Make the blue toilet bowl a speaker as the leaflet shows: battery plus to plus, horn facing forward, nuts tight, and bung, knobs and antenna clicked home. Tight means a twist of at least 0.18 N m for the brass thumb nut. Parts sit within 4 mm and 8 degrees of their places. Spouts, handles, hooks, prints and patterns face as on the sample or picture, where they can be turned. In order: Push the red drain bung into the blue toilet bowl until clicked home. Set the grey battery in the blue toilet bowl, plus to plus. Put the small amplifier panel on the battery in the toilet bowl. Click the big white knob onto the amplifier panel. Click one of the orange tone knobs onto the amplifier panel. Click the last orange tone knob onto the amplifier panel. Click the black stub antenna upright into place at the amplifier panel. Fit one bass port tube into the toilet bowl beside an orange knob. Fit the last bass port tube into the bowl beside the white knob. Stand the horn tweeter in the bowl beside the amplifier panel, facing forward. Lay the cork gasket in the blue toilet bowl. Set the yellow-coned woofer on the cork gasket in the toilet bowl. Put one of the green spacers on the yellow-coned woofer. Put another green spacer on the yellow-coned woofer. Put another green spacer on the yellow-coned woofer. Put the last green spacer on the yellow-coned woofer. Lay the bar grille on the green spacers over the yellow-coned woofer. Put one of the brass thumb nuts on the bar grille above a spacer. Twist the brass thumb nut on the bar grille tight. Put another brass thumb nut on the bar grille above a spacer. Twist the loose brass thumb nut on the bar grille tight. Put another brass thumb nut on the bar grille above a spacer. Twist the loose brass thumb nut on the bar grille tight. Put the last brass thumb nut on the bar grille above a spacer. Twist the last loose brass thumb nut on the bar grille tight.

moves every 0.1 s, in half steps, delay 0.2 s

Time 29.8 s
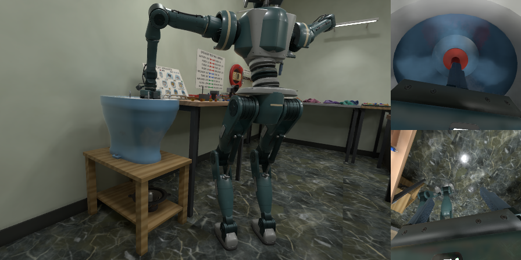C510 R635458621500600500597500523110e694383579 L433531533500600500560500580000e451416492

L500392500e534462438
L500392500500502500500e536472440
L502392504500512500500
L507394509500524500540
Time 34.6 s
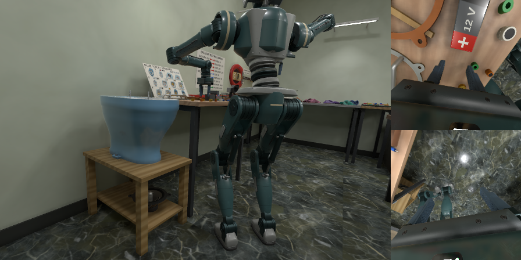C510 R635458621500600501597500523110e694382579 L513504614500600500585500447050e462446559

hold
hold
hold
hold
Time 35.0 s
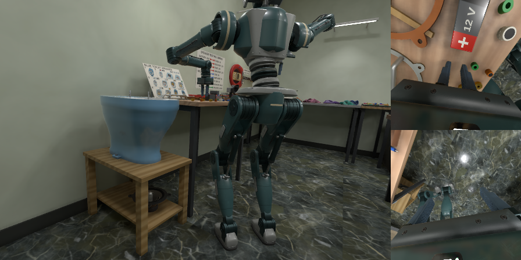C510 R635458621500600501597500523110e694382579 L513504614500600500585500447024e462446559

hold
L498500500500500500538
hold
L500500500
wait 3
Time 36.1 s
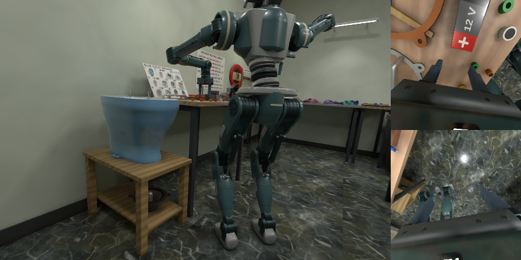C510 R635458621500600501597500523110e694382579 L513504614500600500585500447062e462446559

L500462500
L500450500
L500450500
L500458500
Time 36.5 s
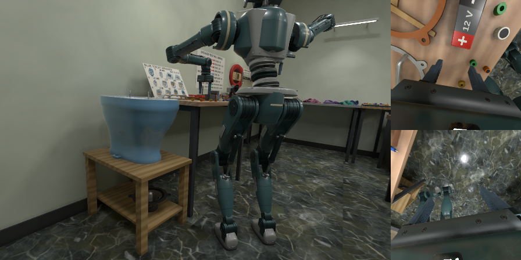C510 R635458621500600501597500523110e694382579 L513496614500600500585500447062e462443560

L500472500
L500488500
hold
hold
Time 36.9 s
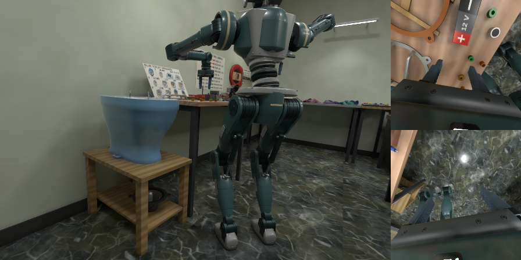C510 R635458621500600501597500523110e694382579 L513490614500600500585500447062e461441560

L500500500
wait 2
L500484502
L504466506e499480510
L513452521
L522450535
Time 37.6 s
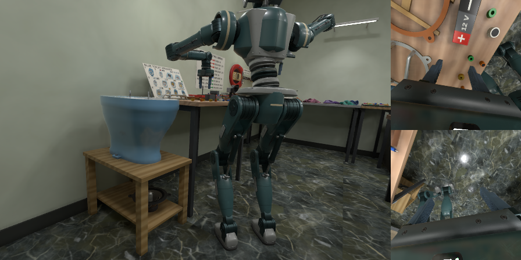C510 R635458621500600501597500523110e694383579 L513487614500600500585500447062e461439561

L529466546
L533486550
L535502554
L534512556
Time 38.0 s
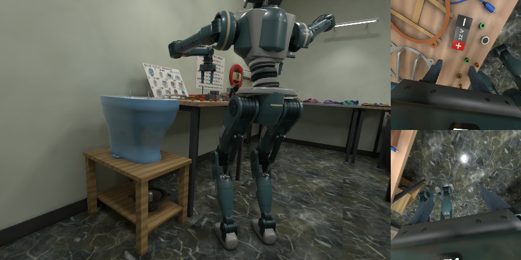C510 R635458621500600501597500523110e694383579 L518479622500600500585500447062e468436571

L527524546
L516536527
L507540511
L502538504
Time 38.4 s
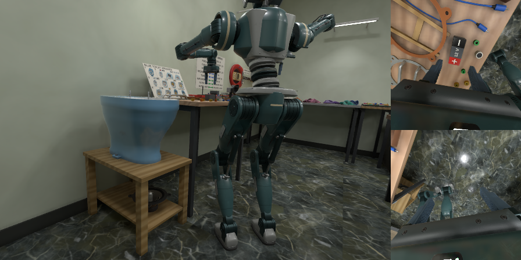C510 R635458621500600501597500523110e694383579 L524483632500600500585500447062e476438577

L500534500
L500528500
L500518500
hold
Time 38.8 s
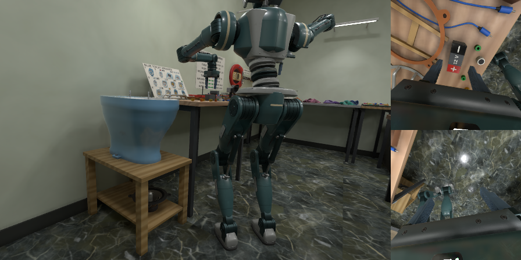C510 R635458621500600501597500523110e694383579 L525491633500600500585500447062e476441577

hold
hold
hold
L500514498
L500530498
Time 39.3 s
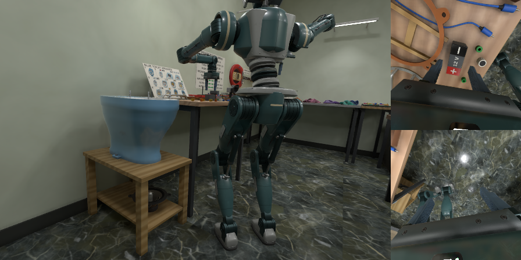C510 R635458621500600501597500523110e694383579 L525492633500600500585500447062e476442577

L500542498
L500544500500500498489
L500538500
L500528500
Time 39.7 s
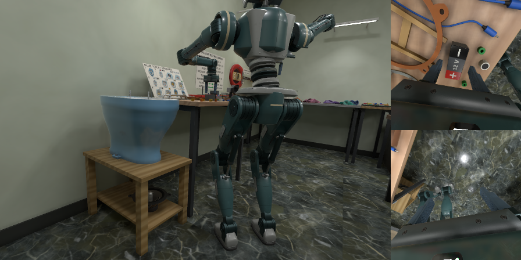C510 R635458621500600501597500523110e694383579 L525501633501600500585499447052e477445576

L500514500
hold
hold
L500500500500500500473
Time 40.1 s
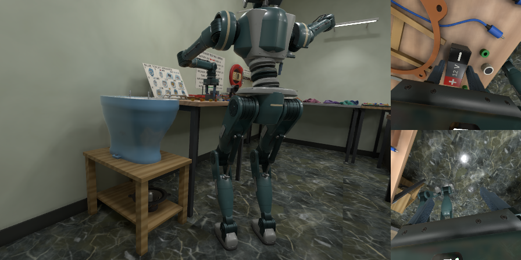C510 R635458621500600501597500523110e694383579 L525504633501600500585500447051e477447575

hold
hold
hold
hold
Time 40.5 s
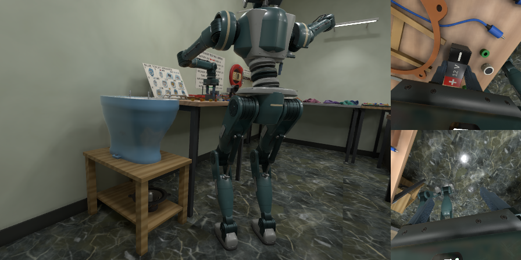C510 R635458621500600501597500523110e694383579 L525504633501600500585500447040e477447575

hold
L500482500e496484504
L500460498
L494428498
L484410493
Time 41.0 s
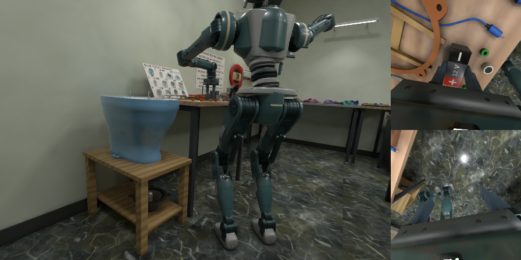C510 R635458621500600500597500523110e694383579 L525499633501600500585499447040e477445576

L457416477
L431438459500502500500
L413462450
L407476448500502502500
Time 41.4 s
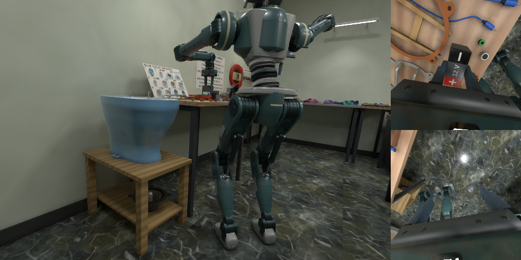C510 R635458621500600500597500523110e694383579 L514484626501600500585500447040e468438571

L407486446
L405492446500502500500
L405496446e452480411
L405496444500502500500e460478411
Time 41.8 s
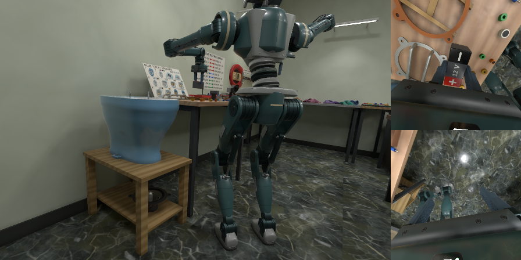C510 R635458621500600500597500523110e694383579 L496482616500600500584500446040e456436554

L405496444e468476414
L405496444e475476418
L405496446500502502500e481476421
L407496446e487478423
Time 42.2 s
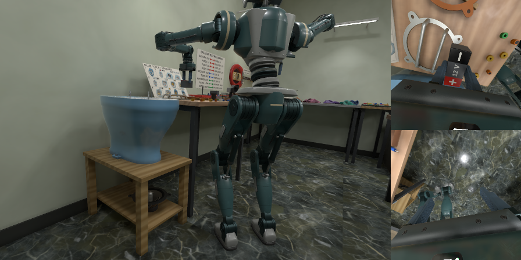C510 R635458621500600501597500523110e694382579 L475482604500600500583500445040e448431535

L405496446e491474423
L405496444
L405496444500502500500
L405494446
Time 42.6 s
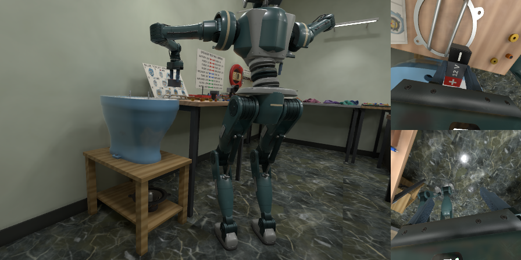C510 R635458621500600500597500523110e694383579 L455482592500600501583500444040e446425518

L407494446
L407496446
L405496444500502500500
L405496444
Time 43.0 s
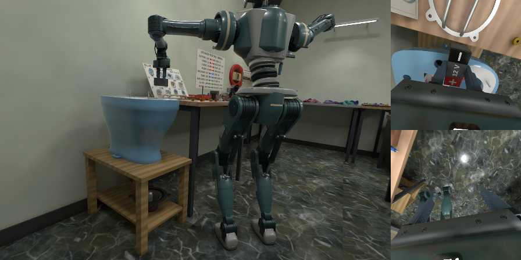C510 R635458621500600501597500523110e694383579 L434482581500600501582500443040e447421507

L407498446500502502500
L407500446
L409504446
L413510448500502500500
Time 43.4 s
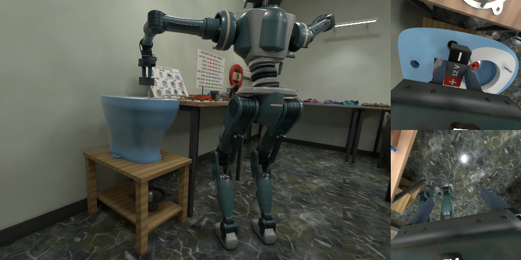C510 R635458621500600501597500523110e694383579 L414483569500600501581501442040e448419502

L431522459
L456532473
L479534487
L496534498
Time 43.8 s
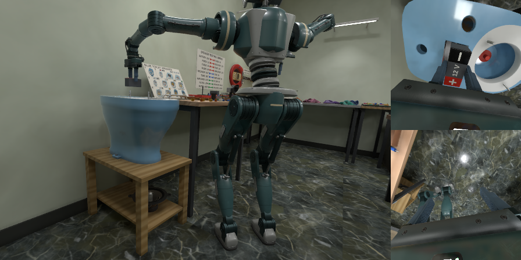C510 R635458621500600501597500523110e694383579 L398488560500600501581500441040e447420504

L502530502
L502526500
L500514500
hold
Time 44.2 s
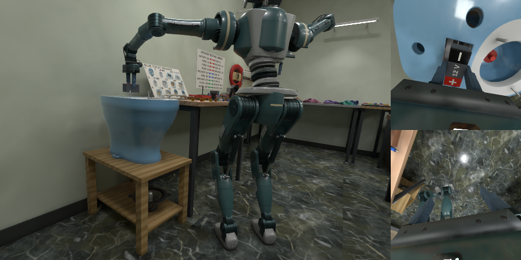C510 R635458621500600501597500523110e694383579 L398496559500600501581501441040e447422506

hold
hold
L502494500
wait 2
L502508498
L502522498500502500500
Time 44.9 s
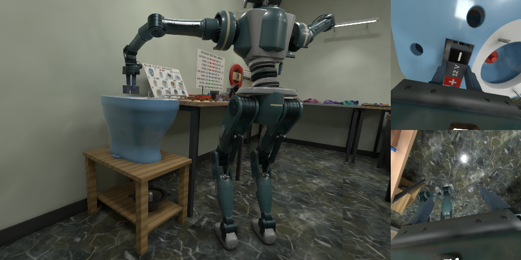C510 R635458621500600501597500523110e694383579 L398497559500600501581501441040e447422506

L502528498
L502524498
L502526498
L500530500
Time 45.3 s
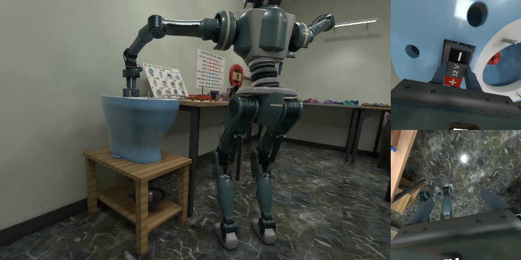C510 R635458621500600501597500523110e694383579 L398503559500600500580500440040e447423508

L500536500
L500536500
L502534500
L502530498
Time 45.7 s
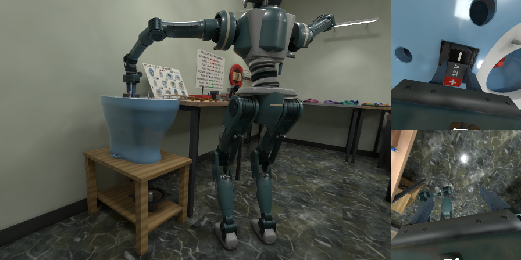C510 R635458621500600501597500523110e694383579 L398511559500600501580501440040e447426511

L500524500
L500516500
L502508500
L502498500
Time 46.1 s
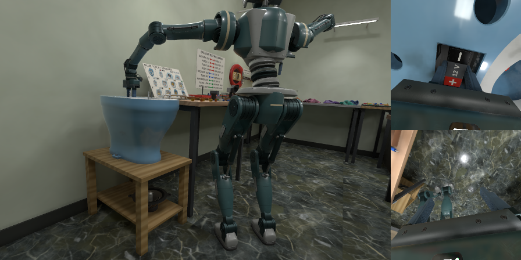C510 R635458621500600501597500523110e694383579 L398518559500600500580501440040e447429513

hold
hold
L502500500502500498510
L502500500502500498507
hold
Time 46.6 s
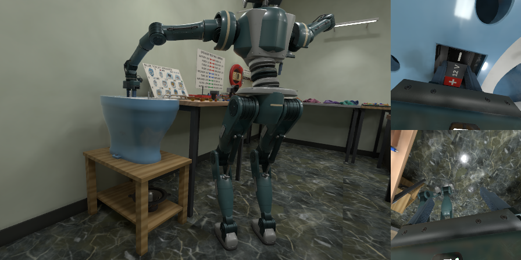C510 R635458621500600501597500523110e694383579 L398518559500600501580501441043e447429513

hold
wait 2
L500480498
L500458500
L500428502500496500500
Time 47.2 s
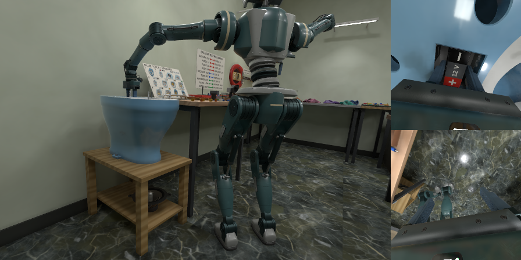C510 R635458621500600501597500523110e694383579 L398518559500600501580501440047e447429512

L504408506500492500500
L517402521498486500500
L531410540498482500500
L548430559500478500500
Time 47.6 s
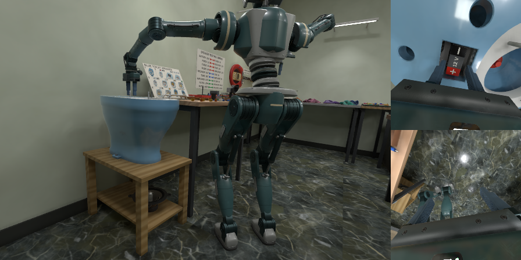C510 R635458621500600501597500523110e694383579 L399501560500600501583501444047e447422507

L561452572500478500500
L569472583500478500500
L570484587500478500500e493516544
L572494587500480500500e495512552
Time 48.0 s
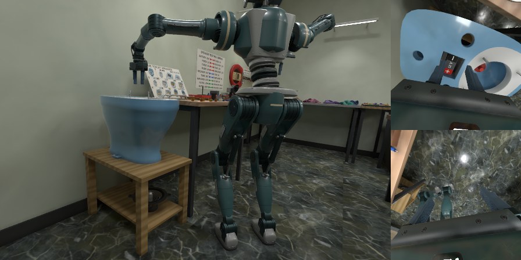C510 R635458621500600501597500523110e694383579 L410487573500600501591501458047e447423510

L572498587500480500500e498514560
L573500585500480498500e502522562
L573500585500482498500e506524567
L573502585500482500500e509522573
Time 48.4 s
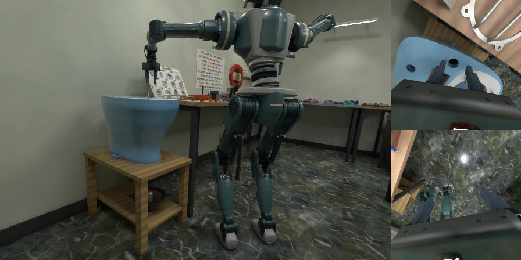C510 R635458621500600501597500523110e694382580 L426486592499600501596501472047e446427522

L573500585500482500500e513518577
L569500583500482500500e517516577
L563498576500484500500e519510571
L550500559500488500500
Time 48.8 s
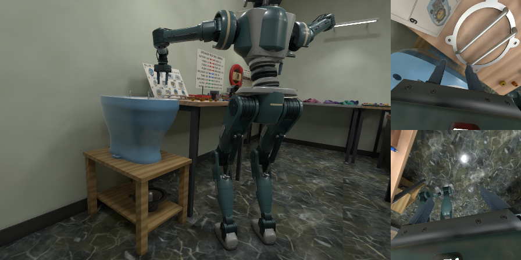C510 R635458621500600501597500523110e694382580 L441486611500600500599500486047e449431538

L535500540500492500500
L517500521
hold
L500500500
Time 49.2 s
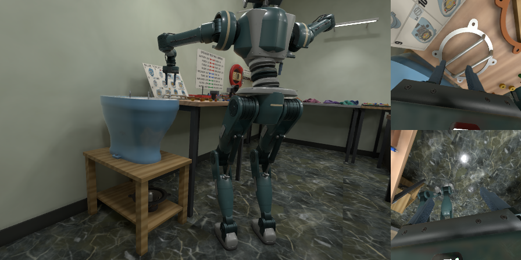C510 R635458621500600501597500523110e694383579 L451486622500600500600500494047e453432548

hold
B501500499
B505497492
B512490479
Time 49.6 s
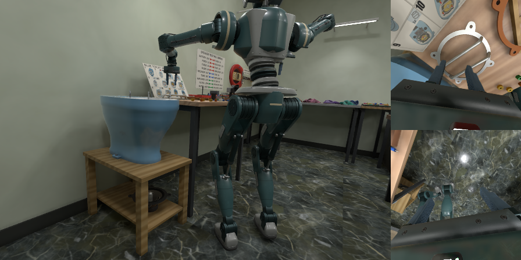C510 R635458621500600501597500523110e694383579 L451486622500600500600500494047e452432548

B521483464
B529477450
B535472440
B540468432
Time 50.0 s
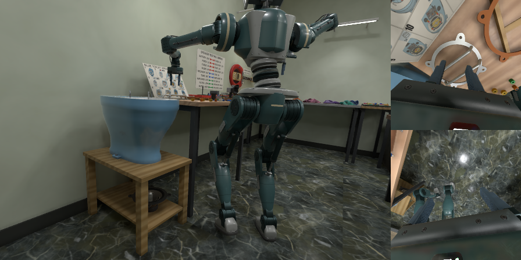C510 R646458624500600501599500515110e703383577 L463486639500600500599500486047e460432570

B542465428
B541465427
B539467430
B536471437
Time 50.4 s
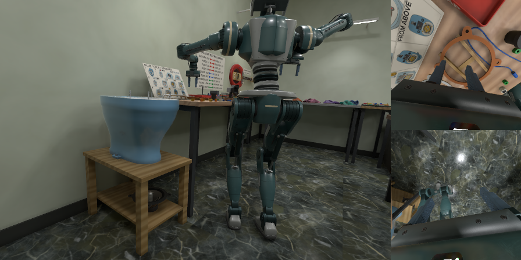C510 R677458629500600500600500495110e724383570 L501486681500600500594500466047e485432614

B531475447
B524481458
B516487472
B508494487
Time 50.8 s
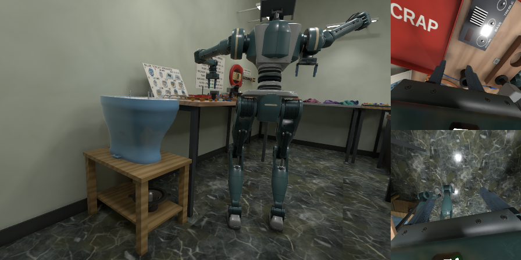C510 R704458627500600500597500477110e739383562 L540486710500600500586500450047e510432645

hold
hold
hold
hold
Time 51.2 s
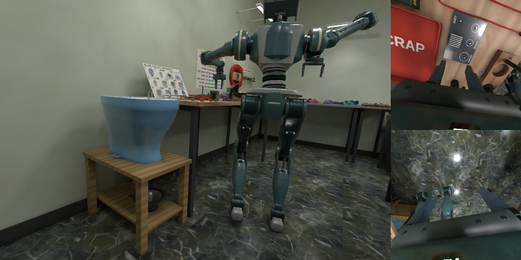C510 R709458626500600500596500473110e741383561 L549486715500600500585500447047e514432649

hold
hold
L500494500500496500500
L502490502500488500500
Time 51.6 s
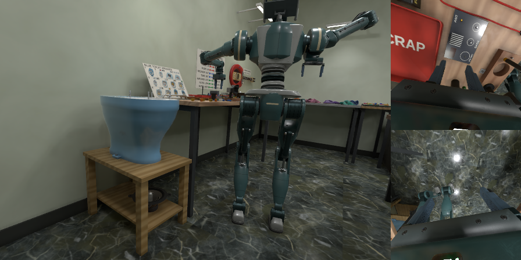C510 R709458626500600500596500473110e741383561 L549486715500600500585500447047e514432649

L504490506500478500500
L503494508500472500500
L505498510500466500500
L505498512500464500500
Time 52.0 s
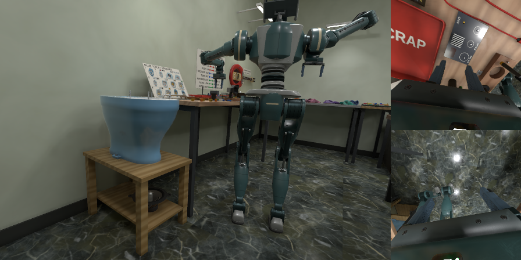C510 R709458626500600500596500473110e741383561 L549484716500600500591500459047e515432650

L505498512500464500500
L505498512500464500500
L507500511500464500500
L507500511500464500500
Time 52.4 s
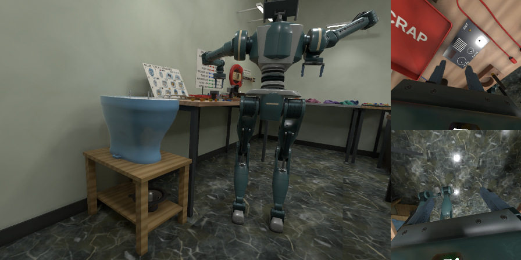C510 R709458626500600500596500473110e741383561 L550484718500600500599500485047e517432651

L505500512500464500500
L505500512500462500500
L507502511500462500500
L505502510500464502500
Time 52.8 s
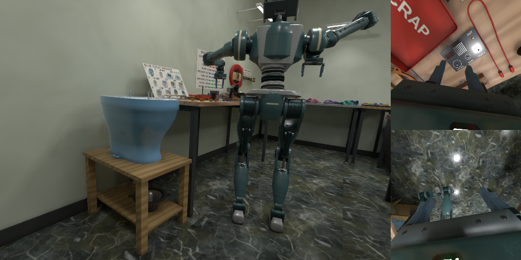C510 R709458626500600500596500473110e741383561 L552484721500600500599500513047e520433653

L505502510500464502500
L505502510500464500500e510494507
L503504510500464500500
L503506510502464500500
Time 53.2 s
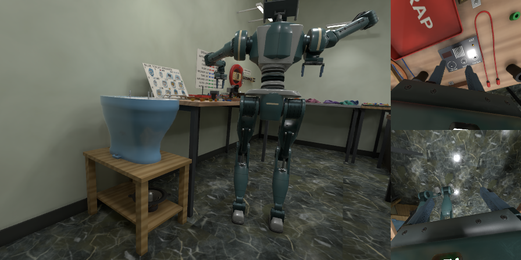C510 R709458626500600500596500473110e741383561 L553485723500600499592500540047e523433655

L505508508502464500500
L504510506500464500500
L504510506500464500500
L502510504500464500500
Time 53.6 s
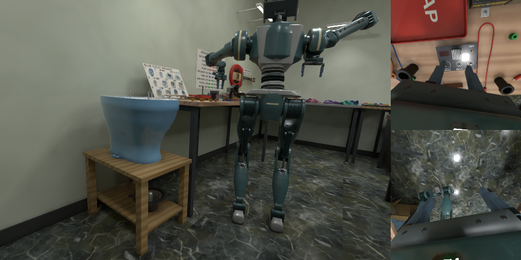C510 R709458626500600500596500473110e741383561 L554486725500600500575500566047e525433656

L500512502500470500500
L500514500500478500500
L502522500500488500500
L502530500
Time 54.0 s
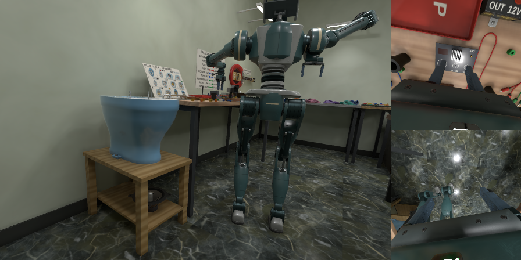C510 R709458626500600500596500473110e741383561 L554489725500600500561500579047e526435656

L500536500
L498532500
L500518500
hold
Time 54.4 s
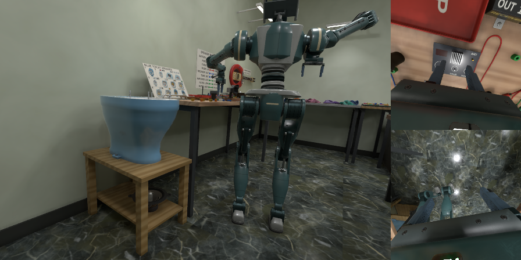C510 R709458626500600500596500473110e741383561 L554496726500600500560500580047e527438656

hold
L500500500
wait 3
L500514500500498500500
L500528502500498500494
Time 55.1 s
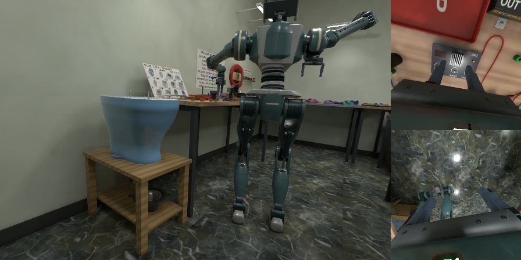C510 R709458626500600500596500473110e741383561 L554496726500600500560500580047e527438656

L500538502
L498540500
L500536498
L500526500
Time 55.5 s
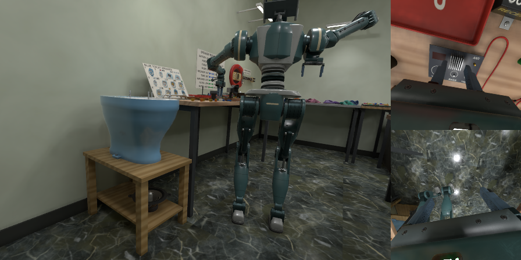C510 R709458626500600500596500473110e741383561 L554504726500600500559500580041e529441656

L500514500
hold
hold
L500498500500498500473
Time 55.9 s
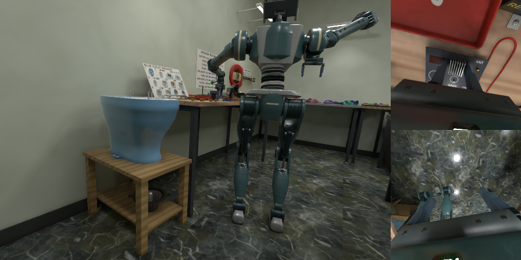C510 R709458626500600500596500473110e741383561 L554507726500600500559500580041e529443656

hold
hold
hold
hold
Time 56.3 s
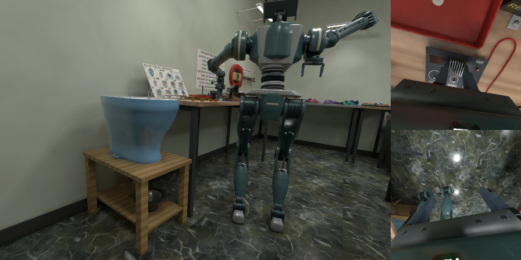C510 R709458626500600500596500473110e741383561 L554507726500600500559500581030e529443656

hold
L500482500500502500500
L500460500500504500500e490478501
L498432500500510500500e484466501
L492412497500516500500e480462499
L484400495500518500500e474460492
